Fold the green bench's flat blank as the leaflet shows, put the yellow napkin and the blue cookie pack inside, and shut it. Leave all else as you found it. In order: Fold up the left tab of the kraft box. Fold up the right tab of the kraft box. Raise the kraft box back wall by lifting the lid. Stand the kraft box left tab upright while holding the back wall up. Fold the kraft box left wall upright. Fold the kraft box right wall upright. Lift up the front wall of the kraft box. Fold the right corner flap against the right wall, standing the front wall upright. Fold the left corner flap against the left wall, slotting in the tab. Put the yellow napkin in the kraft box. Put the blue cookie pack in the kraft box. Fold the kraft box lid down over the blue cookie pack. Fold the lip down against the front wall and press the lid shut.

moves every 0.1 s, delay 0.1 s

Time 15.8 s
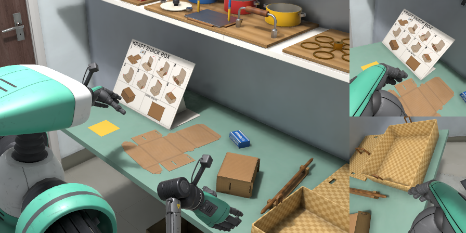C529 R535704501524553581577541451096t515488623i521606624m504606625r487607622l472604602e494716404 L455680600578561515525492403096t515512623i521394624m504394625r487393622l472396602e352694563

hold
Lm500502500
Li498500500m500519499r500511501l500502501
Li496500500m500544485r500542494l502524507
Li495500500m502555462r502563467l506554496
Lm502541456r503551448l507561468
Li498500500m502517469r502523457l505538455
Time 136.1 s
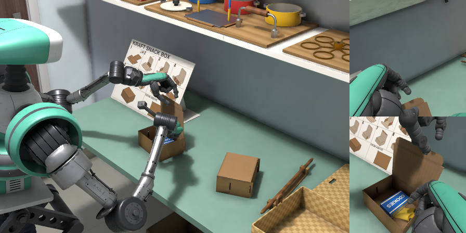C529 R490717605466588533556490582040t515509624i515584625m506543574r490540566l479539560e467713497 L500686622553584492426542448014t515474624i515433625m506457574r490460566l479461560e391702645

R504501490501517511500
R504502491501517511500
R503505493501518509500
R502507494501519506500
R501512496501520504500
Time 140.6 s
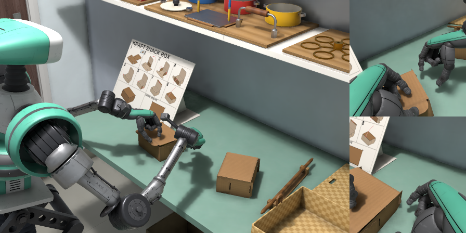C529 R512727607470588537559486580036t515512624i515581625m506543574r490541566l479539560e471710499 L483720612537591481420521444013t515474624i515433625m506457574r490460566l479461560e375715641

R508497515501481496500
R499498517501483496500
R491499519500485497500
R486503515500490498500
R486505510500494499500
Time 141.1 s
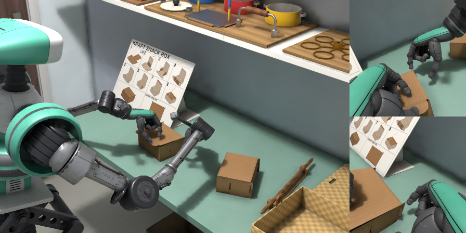C529 R513727615466590528530482594036t515512624i515582625m506543574r490541566l479539560e476704512 L484720612537591481420521444013t515473624i515433625m506457574r490460566l479461560e375715641

R490505504
hold
hold
hold
R499500500 L502510501496500505500
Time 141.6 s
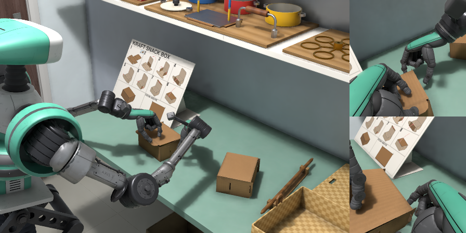C529 R509728617465590526525482595036t515512624i515582625m506543574r490541566l479539560e475705515 L484720612537591481420521444013t515473624i515433625m506457574r490460566l479461560e375715641

R499501500500499500500 L504519501493499509500
R498502499 L503518501498499503500
R498501499 L500511499505499493500t500501500
R498500499 L498512498510499487500
L498512498511499486500i499497501
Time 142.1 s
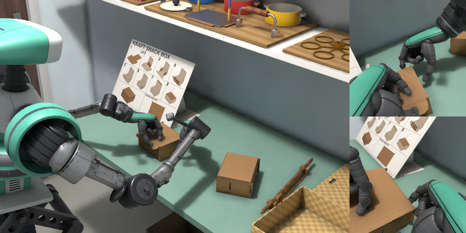C529 R508729617465590526524482595036t515512624i515582625m506543574r490541566l479539560e475705514 L484724612538590481421521443013t515473624i516434625m506457574r490460566l479461560e374716640

L499512499511500486500
L499509499510500487500t500497500i500501500
L499501499507500491500t500492499i501506499m500500498r500500498l500500498e489502499
L500491499504500496500t500490498i501509498m500500497r500500497
Ri500499500 L502484501t499494499i500506499m500500497r500500497l500500497
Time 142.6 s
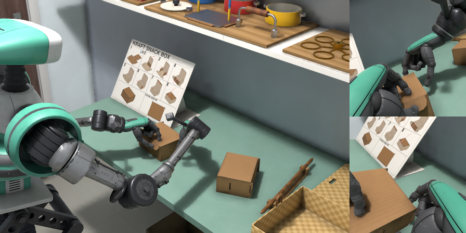C529 R508729617465590526525482595036t515512624i515583625m506543574r490541566l479539560e475705514 L484725611556582495428546448009t516470624i516437625m506457573r490460565l479461559e365719638

L503482502t499505501i499494501m500500502r500500502l500500502
Ri500498500 L505487503499500501500t499510502m500500502r500500502l500500502
Ri500497500 L506492504498500502500m500500502
L507497505498500503500t500503500m500500501r500500501
L507499505498500503500
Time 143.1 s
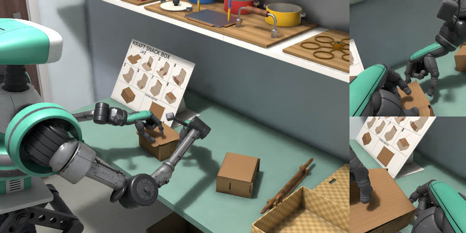C529 R509729617465590526524482595036t515512624i515582625m506543574r490541566l479539560e475705514 L486719613555583494427544447015t515475625i515433625m507457574r490460565l479461559e368718639

L504499503t500499500
Ri501499500 L501500501t500499500
Lt500498500
hold
Lt500497499
L498499499498500503500
L495497497493500509500
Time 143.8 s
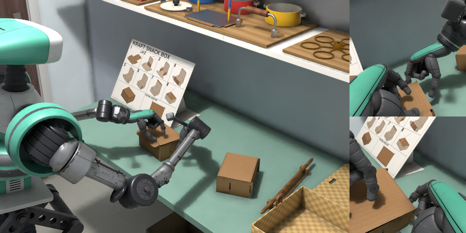C529 R509729617465590526525482595036t515512624i515582625m506543574r490541566l479539560e475705514 L487719614553584492426542447015t515475624i515433625m507457574r490460566l479461559e370717640

L492496494490500513500t499497500
L490497492490500513500
Ri499501500 L489498492493500511500t499500500
L491495493495501508500t500502500e507496502
L494494495e505496503
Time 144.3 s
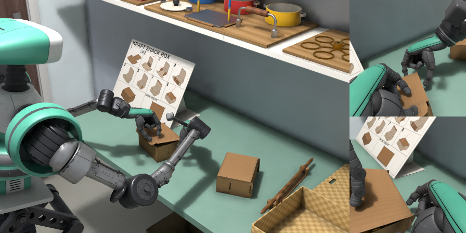C529 R509729617465590526524482595035t515512624i515581625m506543574r490541566l479539560e475705514 L482718610536591480421519442012t515472624i515433625m507457574r490460566l479461559e375716639

L497494498
L499496500501500499500
hold
hold
hold
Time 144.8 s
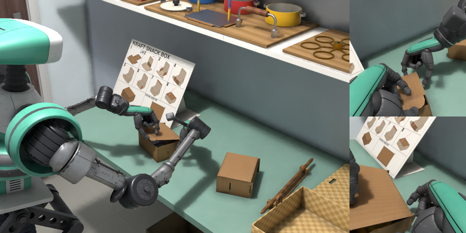C529 R509729617465590526524482595035t515512624i515581625m506543574r490541566l479539560e475705514 L481716609535591479420518443013t515474624i515433625m507457574r490460566l479461559e376715640

R498500496500504500500 L497499499501504499500
R495499493500508500500 L494498498502508497500
R494499492500507500500 L494499498503507495500
R495498496500503500500 L496500498504503493500
L500501499503501494500
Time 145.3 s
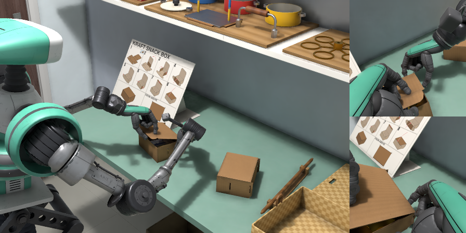C529 R507728615467590528532482593035t515512624i515581625m506543574r490541566l479539560e473707510 L480715609538590479417523450014t515474624i515433625m507457574r490460566l479461559e373714642

L502502501503500496500
L503503502504500494500
L502503502505500491500
R499500499 L502503501506500490500
L503504502505500491500
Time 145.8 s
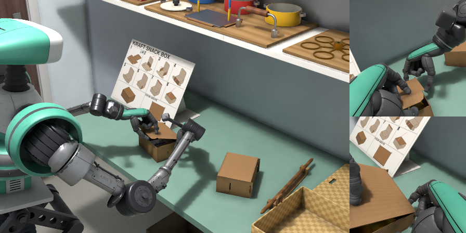C529 R507728615467590528532482593035t515512624i515581625m506543574r490541566l479539560e473707509 L481716610549586486420537452014t515474624i515433625m507457574r490460566l479461559e368716642

L506504503502500496500
L508503505499500501500
L509501506497500505500
L508501505496500507500
L506501504497500505500
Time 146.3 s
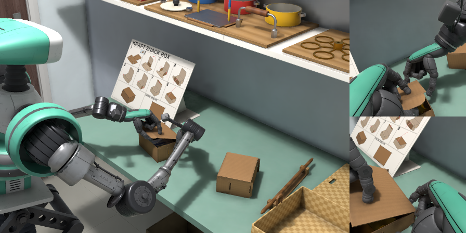C529 R507729615467590528532482593036t515512624i514582625m506543574r490541566l479539560e473707509 L484718612550586486421538453014t515474624i515433625m507457574r490460566l479461559e367716641

Ri501499500
hold
Ri501497500 L500500500
Ri501497500 Lt500497500
R499499500500500500500i501496500 L500500500499500502500t501504500i499492500
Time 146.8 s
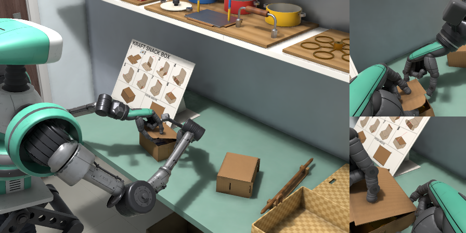C529 R507729615467590528532482593037t515512624i514583625m506543574r490541566l479539560e473707509 L485718612547587484420535452016t515476624i515433625m507457574r490460566l479461559e370716642

L500500500497500505500t501511500i499484500e506495504
Ri502496500 L500499501496500507500t500519500i499477500
R500500500i501499500 L499498500495500508500t500514500i500486500
Ri500501500 L499498499495500508500t500507500i501496500
L498498499495500508500t500501500i501503500
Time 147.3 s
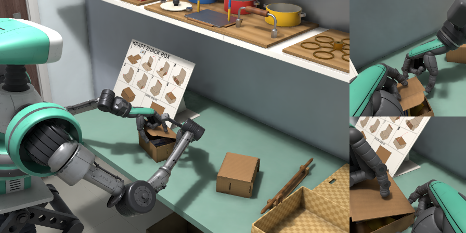C529 R506729615467590528532482593035t515512624i516580625m506543574r490541566l479539560e473707509 L485718612538590479417524450044t515493625i515411625m507457574r490460566l479461559e373714643

L498498499495500509500t500499500
L499498499495500509500
L500497500495500509500
L501498501494501510500
L501497501494501510500
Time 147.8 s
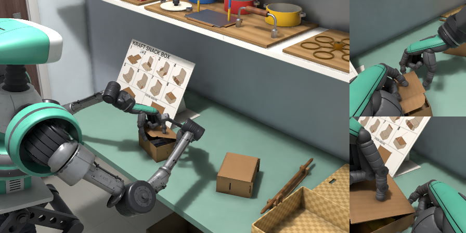C529 R506729615467590528532482593035t515512624i515581625m506543574r490541566l479539560e473707509 L484717611524593471414506449042t515492624i515414625m507457574r490460566l479461559e379712643

L502498501494500511500
L502497501495500509500
L503499502496500507500
L503500502497500504500
hold
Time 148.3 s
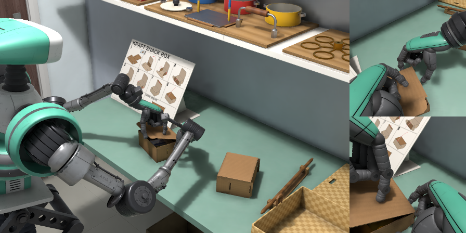C529 R506729615467590528532482593035t515512624i515581625m506543574r490541566l479539560e473707509 L484716612510592462415488449041t515492624i515414625m507457574r490460566l479461559e386709642

L500499500
hold
hold
hold
R499498500500501500500 L501500501501501499500
R498496499500502500500 L502500501501501498500
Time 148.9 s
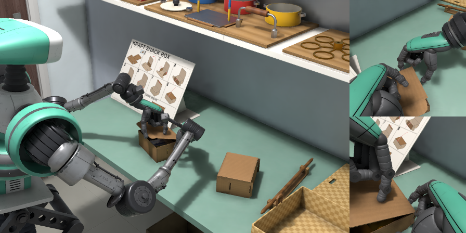C529 R506728615467590528532482593035t515512624i515581625m506543574r490541566l479539560e473707509 L485716612509592462415488449041t515492624i515414625m507457574r490460566l479461559e387708642

L503500502502501497500
L503500502502500496500
L505500503502500496500
L505500503502500497500
L506501503502500498500
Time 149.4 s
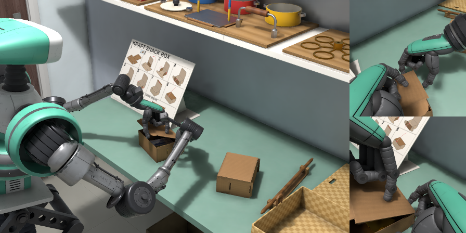C529 R506728615467590529534482593035t515512624i515581625m506543574r490541566l479539560e473708508 L487716613514592465414494450042t515492624i515414625m507457574r490460566l479461559e386709642

L507502504501500498500
L507502504
L507502505t500496500i500504500
L507502504t500489500i500511500m500500497r500499498l500500498
L506503504t501482499i501516499r500500497l501500497
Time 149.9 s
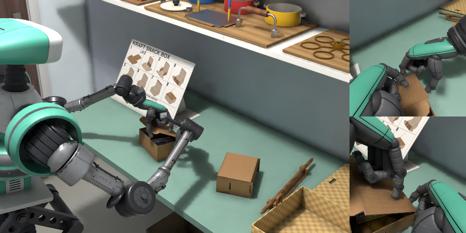C529 R506728615468590529534482592037t515512624i514584625m506543574r490541566l479539560e473708508 L490717615516593466413497450043t515495624i515416625m507457574r490460566l479461559e386708642

Ri501496501 Lt500484500i500512499m500500497r500500497
Lt500490500i500507499m500500497r500500497l501499497
Ri501496500 Lt500497500i500502500m500500497r500500497
L500507500t500501500i499499501m500500497r500500497l500500498
Lt500501500i499498501m500500497r500499497l500499498
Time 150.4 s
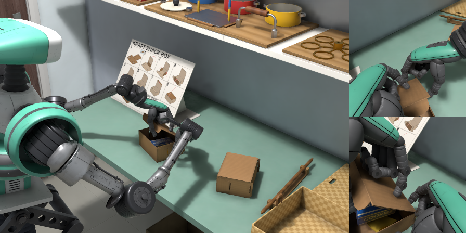C529 R506727615467590529534482592036t515512624i515582626m506543574r490541566l479539560e473708508 L491716616518593467414499450034t515488624i516421625m507457569r490460561l479460555e387708642

Lt500501500i499498500m500499498r500499499l500500499
Li499498500m500500501l500500501
Lt500500501r500500502l500501502
Li500498500m500500503r500500502l500501502
Lt500499500m500500503r500500503l500500502
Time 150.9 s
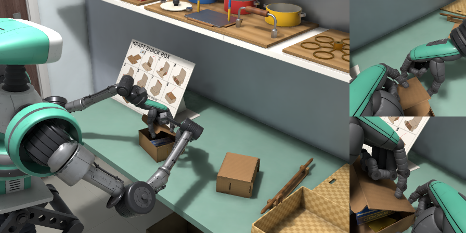C529 R506728615467590529534482592036t515512624i515581625m506543574r490541566l479539560e473708508 L491717616517593466413498450041t515493625i515417625m507457568r490459561l478460555e387708642

L499501499500500501500t500497500i500499500
L492496495503500496500t500492500i500505500
L482491489507500489500i500506500m500500499r500500499
L476489486509500484500t500493500i500508500l501500499e468511506
L476491486510500483500t500494499i500507499m500500498r500500498e466511505
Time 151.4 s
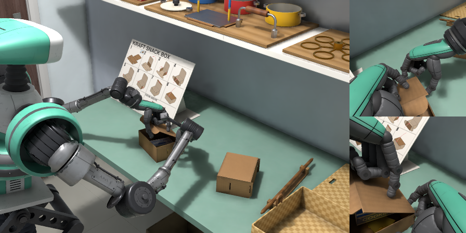C529 R506728615467590529534482593035t515512624i515580625m506543574r490541566l479539560e473708508 L487715614526593472414509450034t515487625i516421625m507457570r490459563l478460557e383710642

Ri500501500 L480495488510500483500t500492499i500508499e467510502
Ri500502500 L483500489510500483500t500491499i500508499m500500498r500499498l500500499
L490501493506500489500t501491499i501509499l500499498
Lt501490499i501509499m500499498r499499498
L500500500t501490498i501509498m500499498
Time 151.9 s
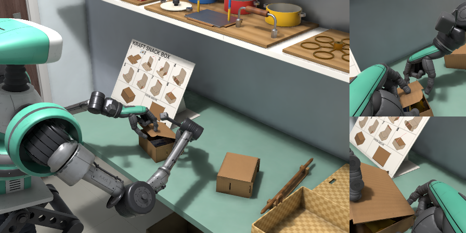C529 R506728615467590529534482593035t515512624i515581625m506543574r490541566l479539560e473708508 L480713609548586485420537453016t516476623i516433624m507456568r490458560l479459554e368715643

L500501500500500500500t500490498i500509498m500499498r500500498l500500499
Lt500491498i500509498m500500498r500499498l500500498
Lt500493498i501508498m500500498r500499498
Lt500494499i501507499m500500498r500499498l500499499
Lt500497500i500503500l500499499
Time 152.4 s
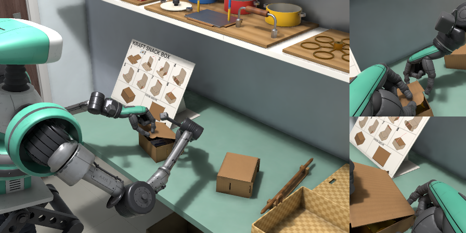C529 R506728615467590529534482593035t515512624i515582625m506543574r490541566l479539560e473708508 L480714609549586485420537453000t516463621i517445621m507456564r490457557l478459552e367715643

Lt499502501i499497502
L499501500500500499500t500506502i499493503
L497504498502500497500t500507502i499490503m500500501r500500501l501501501
L495507497502500497500t499510502i498487502m500501511r500503510l501503508
L496508497501500498500
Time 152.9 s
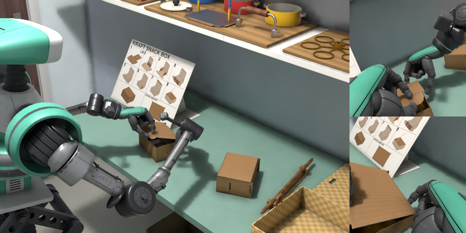C529 R506728615467590529534482593036t515512624i515582625m506543574r490541566l479539560e473708508 L479715609551585486421540454005t516468623i516440624m507456564r490457557l478459552e366715643

L499505499i499492501
Ri500499500 Li499494501
Ri500498500 L501501501i499494501
Ri500497500 Li499494501
R500500500 L500500500i499494501
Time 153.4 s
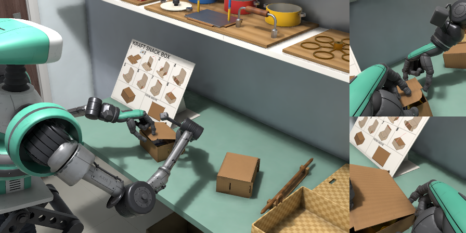C529 R506728615467590529534482592037t515512624i515584625m506543574r490541566l479539560e473708508 L478716608552585486421541454013t515474624i515434625m507457574r490460566l479461559e364716642

Ri501496500
Li499494501
Ri501495500
hold
Li499494502
Ri501495500 L502501501
L502501502
Ri501494500 L502501502
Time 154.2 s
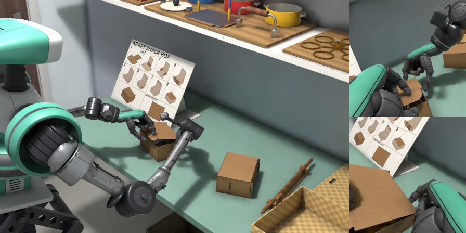C529 R506728615467590529534482592037t515512624i515583625m506543574r490541566l479539560e473707508 L478716608552585486421541454014t515474624i515433626m507457574r490460566l479461559e364716642

hold
Ri501493500
hold
Li498492500
Ri502492500 L501499501501500499500
L501496501502501498500i498491500
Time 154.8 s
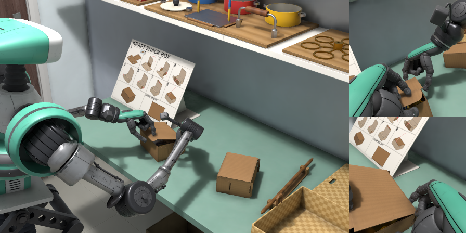C529 R506728615467590529534482592036t515512624i514583625m506543574r490541566l479539560e473707508 L479717608552585486421541454014t515474624i515434625m507457574r490460566l479461559e364716642

L502496502501501499500i499491501
L506498504498501503500
L509502506496500506500
Ri502492500 L510503506496500507500i499490502
Ri502490500 L509504506
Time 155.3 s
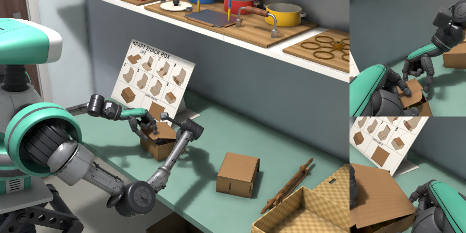C529 R507728615468590529534482592037t515512624i514584625m506543574r490541566l479539560e473707508 L480716609549586484419537454012t515474624i516437624m507457574r490460566l479461559e366715643

L507504505501500499500i498486503
Ri503487500 L506505504504499494500i497483503
L505505504504499493500i497480503
Ri504484500 L506505504503500494500i497477503
L507504506502500497500i497475503
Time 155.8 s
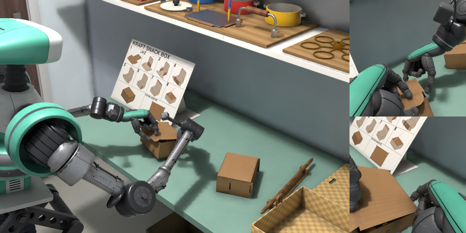C529 R507728615468590529535482592039t515512624i513588625m506543574r490541566l479539560e473707508 L482717611553584486421542455010t515474624i516442623m507457574r490460566l479461559e366716642

Ri505481499 L509504507500499501500i497473504
Ri505479499 L510503508498499505500i496470504
Ri506477499 L510503508497499506500i496467504
Ri506475498 Li496463504
Ri507473498 Li495460504
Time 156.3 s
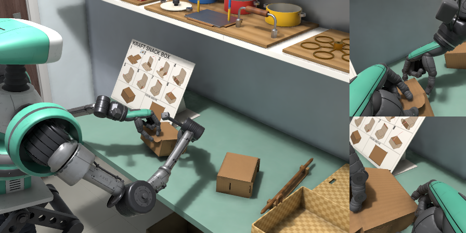C529 R508728615468590529536483592040t515512624i512590625m506543574r490541566l479539560e473707509 L485718612549586484419538454008t515474624i517446622m507457574r490460566l479461559e368715642

Ri507472497 L504502505i495458504
Ri507471497 Li495457503
Ri507469496 Li495455502
Ri507468496
Ri507467496
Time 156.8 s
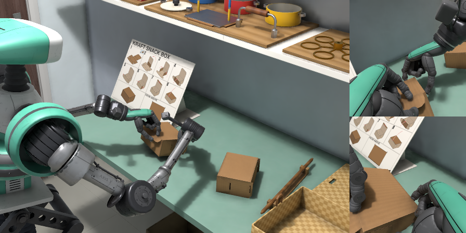C529 R508728615468590529536483592039t515512624i513588625m506543574r490541566l479539560e473707509 L485718611549586484419537454008t515474624i517445622m507457574r490460566l479461559e368715642

Ri507467495
Ri507466495
Ri507465494 L503502505
Ri507464494 L501502504
Ri507465494 L500501503
L500501503i496456502
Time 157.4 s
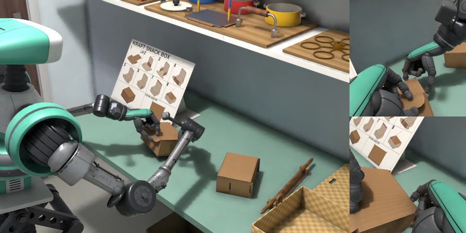C529 R508728615468590529536483592037t515512624i514584625m506543574r490541566l479539560e473707509 L484717611549586484419537454009t515474624i517444622m507456574r490460566l479461559e368715642

L500501502
L500502502
L500502502e500498503
L499502502
Ri505474494 L499502501
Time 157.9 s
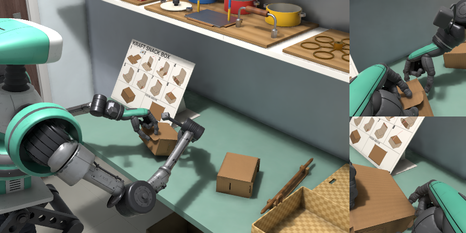C529 R508728615468590529536483592034t515512624i516578625m506543574r490541566l479539560e473707508 L481716610549586484420538454011t515474624i516439624m507456574r490460566l479461559e367715643

L499502501
Ri504477494 L500502501i496464500
Ri503479495 L500503502
Ri503481495 L499503502
Ri503483496 L499503502
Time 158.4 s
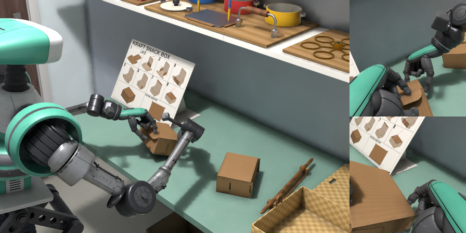C529 R508729615468590529536483592032t515512624i518574625m506543574r490541566l479539560e473707508 L479715609550585484420538454015t515474624i515432625m507456574r490460566l479461559e366715643

Ri503484496 L499502501
R494496500i502486497 L500501501i497472498
Ri502487497 L502498502500500502500i497474498
Ri502488498 L504495503499500503500i497478498
Ri502490498 L506492504i498482499
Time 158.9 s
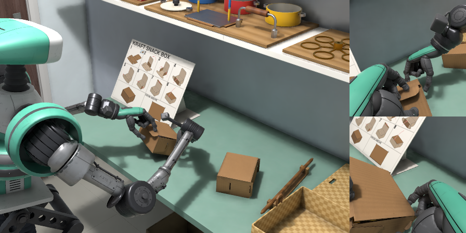C529 R507728615468590529535483592032t515512624i517575625m506543574r490541566l479539560e473707508 L478713608549586484419538454020t515474624i514422626m507456574r490460566l479461559e365715643

Ri502491498 L506493504i498486500
Ri501492498 L505496504i499490500
Ri501493499 L503501503i499494500
Ri501494499 Li499498500
Ri502495499 Li500500501
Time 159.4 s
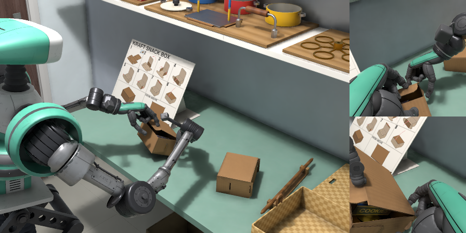C529 R507729615467590528535483592033t515512624i516576625m506543574r490541566l479539560e473708508 L479710609548586484419537454021t515474624i513419626m507456574r490460566l479461559e368714644

Ri502496500 Li500501501
Ri502497500 Li500501500
Ri501497500 Li500499500
Ri501497500 Li499499500
Ri500498500 Li499498500
